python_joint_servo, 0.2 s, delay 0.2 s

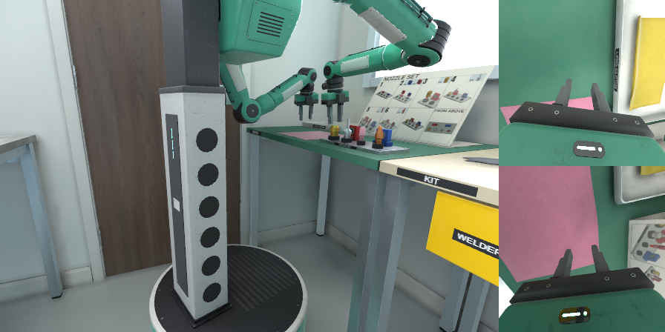R joints 63 22 -87 99 56 -85 4, 544 -27 869, 15 0 -99, 95 -28 14, 39. L joints 19 -8 -7 100 -18 -106 63, 599 186 869, 23 16 -96, 87 -48 13, 38. Torso joints 713. Base. Camera -440 -690 941, 59 77 -24, 79 -61 1
right.servo_j([1.104, 0.386, -1.513, 1.732, 0.974, -1.490, 0.068])
right.gripper.move(0.039)
left.servo_j([0.329, -0.145, -0.121, 1.744, -0.310, -1.857, 1.106])
left.gripper.move(0.038)
torso.move(0.713)
base.move(0.000, 0.000, 0.000)

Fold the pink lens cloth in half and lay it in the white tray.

right.servo_j([1.036, 0.513, -1.510, 1.912, 1.042, -1.520, 0.117])
right.gripper.move(0.044)
left.servo_j([0.210, -0.165, -0.238, 1.858, -0.347, -1.991, 1.055])
left.gripper.move(0.043)
